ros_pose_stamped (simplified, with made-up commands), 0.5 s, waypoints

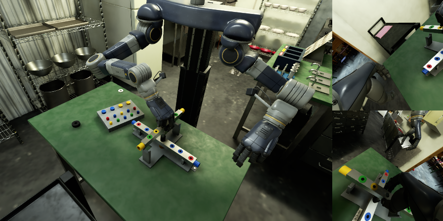R 395 66 993, -2 1 -100, 17 98 1, 18, tips 15 29 124, 24 61 126, 7 62 125, -10 43 56, -22 41 51. L 442 378 1058, 0 -1 -100, -94 35 -1, 37, tips 15 -21 125, 23 -72 125, 6 -73 125, -10 -40 66, -21 -39 59. Base. Camera 881 301 1527, -69 -33 -64, -48 88 6
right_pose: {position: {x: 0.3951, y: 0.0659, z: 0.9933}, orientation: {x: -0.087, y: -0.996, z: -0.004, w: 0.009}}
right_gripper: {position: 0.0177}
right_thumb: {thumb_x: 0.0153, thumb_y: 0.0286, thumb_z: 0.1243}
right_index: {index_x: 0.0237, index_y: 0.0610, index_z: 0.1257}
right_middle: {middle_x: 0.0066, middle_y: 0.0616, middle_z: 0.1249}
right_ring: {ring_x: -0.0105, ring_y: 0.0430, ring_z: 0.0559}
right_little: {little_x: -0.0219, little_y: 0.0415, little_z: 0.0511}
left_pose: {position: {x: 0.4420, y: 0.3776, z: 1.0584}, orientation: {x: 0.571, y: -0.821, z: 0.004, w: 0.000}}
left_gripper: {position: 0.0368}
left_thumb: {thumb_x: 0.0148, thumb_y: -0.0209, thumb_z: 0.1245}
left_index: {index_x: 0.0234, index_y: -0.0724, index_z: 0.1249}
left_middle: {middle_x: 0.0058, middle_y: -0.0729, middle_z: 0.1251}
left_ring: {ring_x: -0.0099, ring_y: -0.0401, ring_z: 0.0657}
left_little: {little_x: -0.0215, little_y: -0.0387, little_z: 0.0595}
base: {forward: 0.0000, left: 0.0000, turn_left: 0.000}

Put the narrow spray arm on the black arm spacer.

right_pose: {position: {x: 0.3949, y: 0.0661, z: 0.9853}, orientation: {x: -0.087, y: -0.996, z: -0.005, w: 0.010}}
right_gripper: {position: 0.0032}
right_thumb: {thumb_x: 0.0183, thumb_y: 0.0538, thumb_z: 0.1163}
right_index: {index_x: 0.0207, index_y: 0.0451, index_z: 0.1197}
right_middle: {middle_x: 0.0061, middle_y: 0.0510, middle_z: 0.1202}
right_ring: {ring_x: -0.0107, ring_y: 0.0433, ring_z: 0.0556}
right_little: {little_x: -0.0212, little_y: 0.0406, little_z: 0.0519}
left_pose: {position: {x: 0.4421, y: 0.3774, z: 1.0585}, orientation: {x: 0.571, y: -0.821, z: 0.004, w: 0.000}}
left_thumb: {thumb_x: 0.0148, thumb_y: -0.0203, thumb_z: 0.1245}
left_middle: {middle_x: 0.0057, middle_y: -0.0730, middle_z: 0.1251}
left_ring: {ring_x: -0.0099, ring_y: -0.0400, ring_z: 0.0654}
left_little: {little_x: -0.0212, little_y: -0.0387, little_z: 0.0595}
base: {forward: -0.0001, left: 0.0000, turn_left: 0.000}
